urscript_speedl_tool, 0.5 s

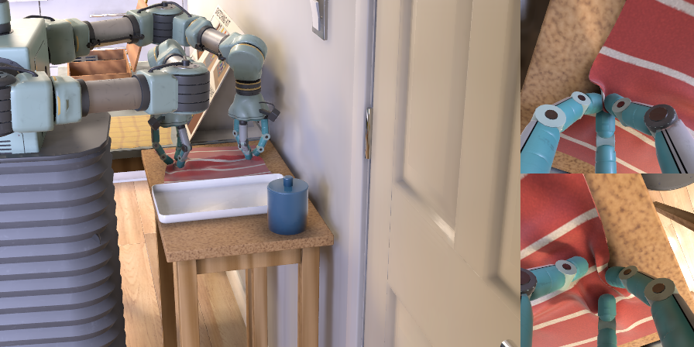R -212 715 1897, 0 100 0, -66 0 75, 24, tips 0 -28 146, 6 4 147, -23 13 146. L -33 715 1931, 0 100 0, -33 0 -95, 0, tips 0 5 147, 7 -7 148, -7 -6 143. Base. Camera 732, 0 37 93, 100 1 0

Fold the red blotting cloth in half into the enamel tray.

speedl(in_tool([0.004, 0.002, -0.065, 0.00, 0.00, 0.00]), a=5) # right
rq_move(227) # right
set_thumb([0.000, 0.009, 0.002]) # right
set_index([-0.006, -0.004, 0.001]) # right
set_middle([0.010, -0.004, 0.000]) # right
speedl(in_tool([0.002, -0.001, -0.063, 0.00, 0.00, 0.00]), a=5) # left
rq_move(185) # left
set_thumb([0.000, 0.000, 0.000]) # left
set_index([0.000, 0.000, 0.000]) # left
set_middle([0.000, 0.000, 0.000]) # left
set_base([0.000, 0.000, 0.000])
